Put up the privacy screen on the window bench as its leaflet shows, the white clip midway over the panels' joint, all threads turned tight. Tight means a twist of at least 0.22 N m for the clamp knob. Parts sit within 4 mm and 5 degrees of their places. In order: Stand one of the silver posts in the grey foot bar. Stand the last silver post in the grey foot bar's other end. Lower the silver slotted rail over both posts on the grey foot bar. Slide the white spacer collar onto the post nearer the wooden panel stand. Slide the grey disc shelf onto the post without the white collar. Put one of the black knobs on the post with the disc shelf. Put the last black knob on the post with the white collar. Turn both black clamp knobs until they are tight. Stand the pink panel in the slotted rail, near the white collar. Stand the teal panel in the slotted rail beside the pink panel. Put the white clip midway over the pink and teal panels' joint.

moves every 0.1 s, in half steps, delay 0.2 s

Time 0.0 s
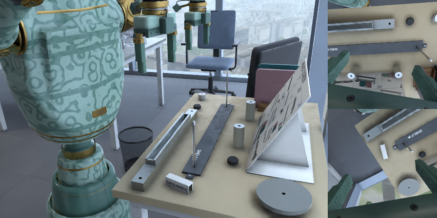C522 R496551447501600500562499579110e440496401 L531561549500600500562500578110e489475600

hold
Le505520516
L498500500e515550537
Le522572549
Le526580547
Le526580539
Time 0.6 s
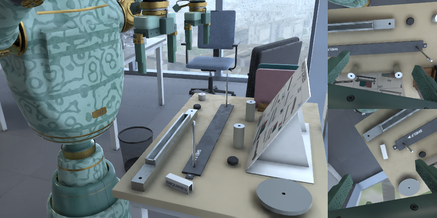C522 R496551447501600500562499578110e440496400 L531561549500600500562500578110e490480604

Le527578531
R498498500 L498500500e525576523
Le523566515
hold
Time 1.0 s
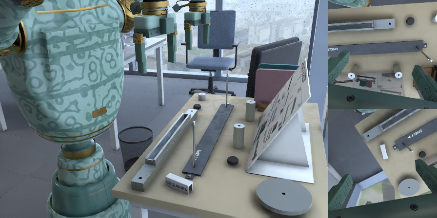C522 R496551447501600500562499578110e440496401 L531561549500600499563500578110e496497612

hold
hold
hold
hold
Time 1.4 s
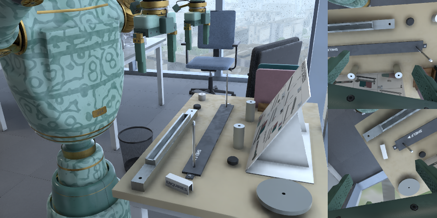C522 R496551447501600500562499578110e440496401 L531561549500600500563500578110e498505614

R498508492504508500500 L504502496498508500500
R495520478508520502500 L510506490494520498500
R492536456514538505500 L521512481488538494500e512534502
R490548438520552505460 L527516471486552489500e518542501
R489554426522562505460 L529520463484560487500e522544497
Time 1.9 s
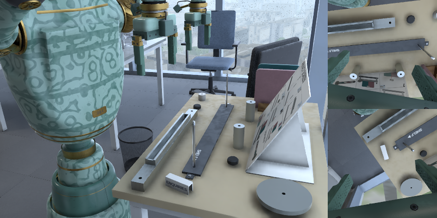C522 R496553445500600503567498574110e439498398 L532561548501600498568501574110e499506614

R487552417520566505460 L528522455484564487460e524538495
R487548411518566505484 L526524449486566487460
R488546409516568507500 L524524445489566486469
R490544406514568507500 L521524437491566486500
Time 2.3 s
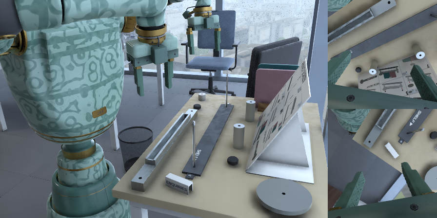C522 R494564430501598518592492539065e429510386 L538565541505599486592501540089e504515614

R490540404512568504500 L519522431491566484500
R490538402512568502500 L515520423493566482500
R490536402512568500500 L511518416495566480500
R490536400512568498500 L510516408497566478500
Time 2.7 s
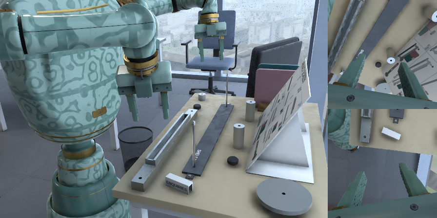C522 R492573410508596526599494490058e416520379 L542571528505597476599493493058e513523609

R492536400512568498500 L508514402499564478500
R492534402510566496500 L504510398503564478500
R492530408510562496500 L502504394505564478500
R493524430506548496500 L500498392507562476500e553536386
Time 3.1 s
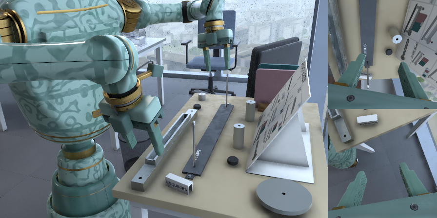C522 R490581389522593528582498443058e405527375 L545574509507595471583478448058e526534595

R496514456504530496500 L500496392509558476500
R499506480500514498500 L500490394511556476500
L496488394515554477500
L496482396517552475500
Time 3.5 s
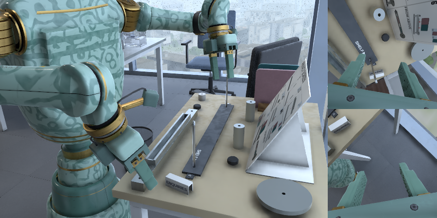C522 R488586374533591524557500418058e399532374 L545574486509596472547471417058e538542571

L494480396517548473500
L492476396517546471500
L492474398519544469500
L492470402519542467500
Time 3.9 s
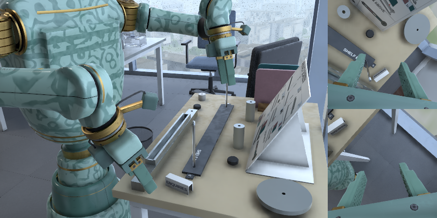C522 R488587373534591523556500417058e398532374 L544571464517596479507477403058e542542544

L490470410519538469500
L493476434513528474500
L496484458509516482500
L499492482
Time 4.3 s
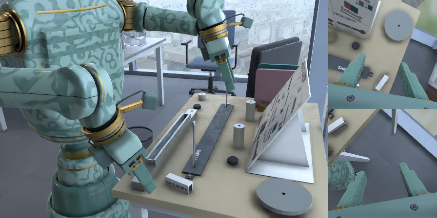C522 R488587373534591523556500417058e398532374 L543566445531594484476492403058e537536519

L500496494500502496500
hold
hold
hold
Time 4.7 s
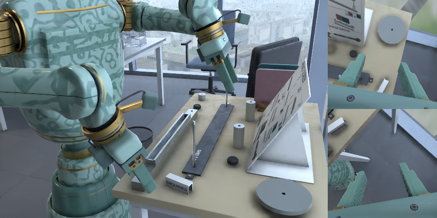C522 R488587373534591523556500417058e398532374 L542564437539591486466501406058e534535513

hold
hold
L500498504
hold
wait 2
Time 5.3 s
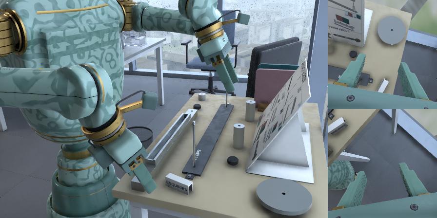C522 R488587373534591523556500417058e398532374 L542564437540591486465500406058e535535513

B499502501
B498508505
B495517510
R502496504500500500500 B492526516
B490534521
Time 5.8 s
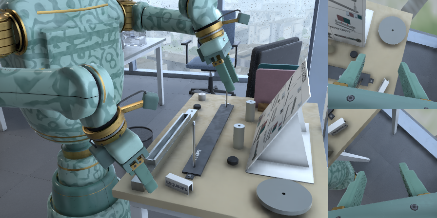C522 R489587374534591523556500417058e400532376 L542564439540591486466501406058e535535515

B488541525
B486547528
B484551531
R500498504 B483554533
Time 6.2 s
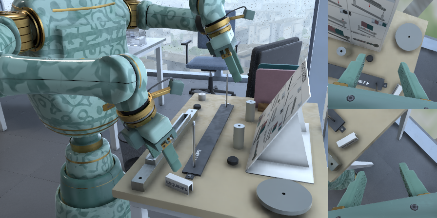C522 R502587391533591525561500421058e412532388 L552564459540591489471501404058e540535535

B483556533
B483556533
B483553532
B484550530
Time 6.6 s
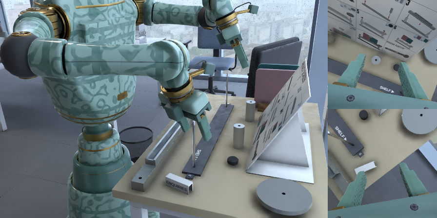C522 R521587422530591528568500427058e432532410 L564564495541591492480500402058e545535568

B486545527
B488539524
B491532520
L497500497500500500500 B493524514
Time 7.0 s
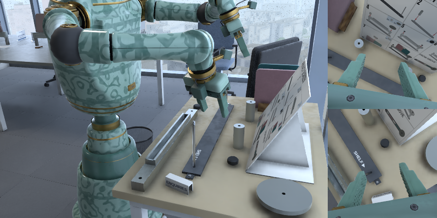C522 R536586453528591531574500433058e448532433 L572563529542591496489500401058e547535600

B496514509
B498506504
hold
hold
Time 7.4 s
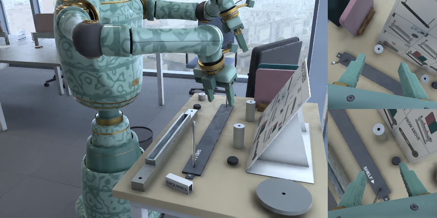C522 R542586469526591532577500436058e455532445 L575564547542591497494500400058e546535617

hold
L499498502
hold
hold
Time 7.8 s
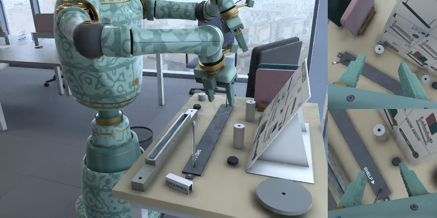C522 R542587469526591532577500436058e455532445 L575564547542591498494500400058e546535617

E497499
E480494
E450486
E416476
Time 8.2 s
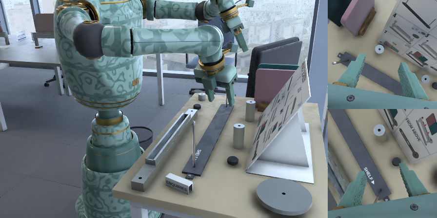C522 R542587469526591532577500436058e456532445 L575564546542591498494500400058e546535617

E387468
E371464
E372464
E390469
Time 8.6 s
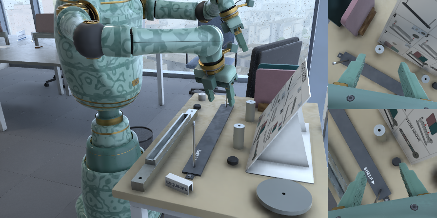C522 R542587469526591532577500436058e456532445 L575564547542591498494500400058e546535617

E422478
hold
hold
hold
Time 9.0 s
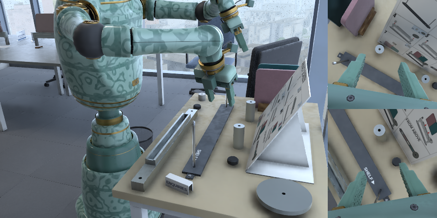C522 R542587469526591532577500436058e456532445 L575564547542591498494500400058e546535617

hold
hold
hold
hold
L500514500
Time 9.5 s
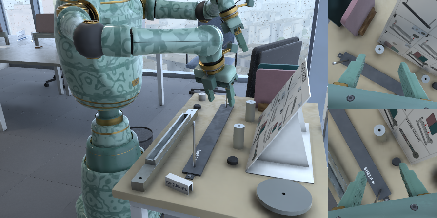C522 R542587469526591532577500436058e456532445 L575564547542591498494500400058e546535617

L500534500498500501500
L503562501
L504586503
L502604503
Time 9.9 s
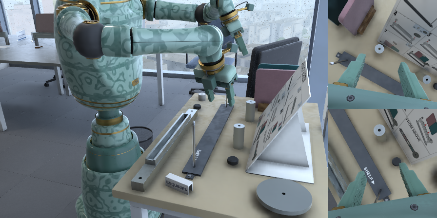C522 R542587469526591532577500436058e456532445 L575568546541591497494499400058e546537617

L500608504
L498610505
L498608505502500499500
L498602505
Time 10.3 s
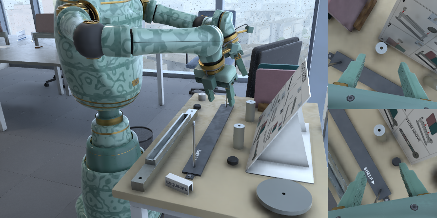C522 R542587469526591532577500436058e456532445 L576590547541591497494499400058e543551619

L498588505501500497500
L498564505
L497536502
L498514501
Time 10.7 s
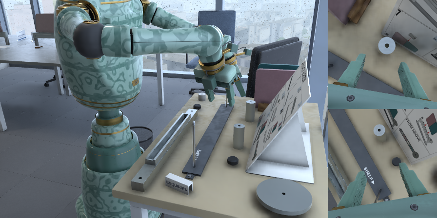C522 R542587469526591532577500436058e456532445 L576610548542591498494501400058e539561620

hold
hold
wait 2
L504506500
L510512497
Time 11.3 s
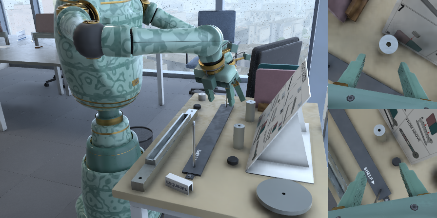C522 R542587469526591532577500436058e456532445 L576614548542591498494500400058e538564620

L519522494
L527530492
L528532493500502500500
L527530494
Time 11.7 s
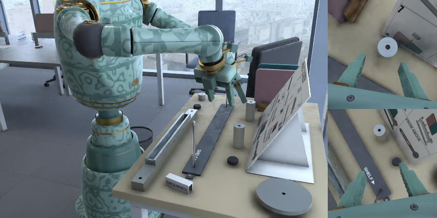C522 R542587469526591532577500436058e456532445 L578616547542591498494500400058e538564619

L521526497
L518522499
L512514500
L507508501
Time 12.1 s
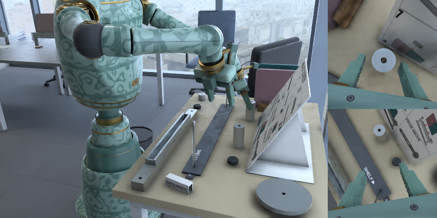C522 R542587469526591532577500436058e456532445 L584623546542591498493501400058e537565615

L504504500
hold
hold
L498498501500500500460
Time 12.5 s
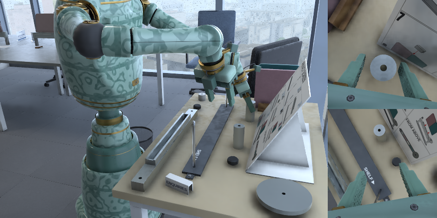C522 R542587469526591532577500436058e456532445 L586625546542591498493500400058e536565614

L498498501500500500460
L498498501500500500462
hold
hold
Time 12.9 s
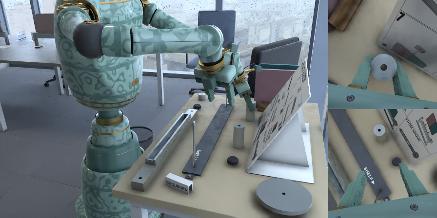C522 R542587469526591532577500436058e456532445 L586625546542591498493500400034e536565614

hold
R504510507 L500488500
R510522515 L499474503498500501500
R519544526 L492450511497500506500
R527560536 L485430522494502510500
R533572543 L475418537494500515500
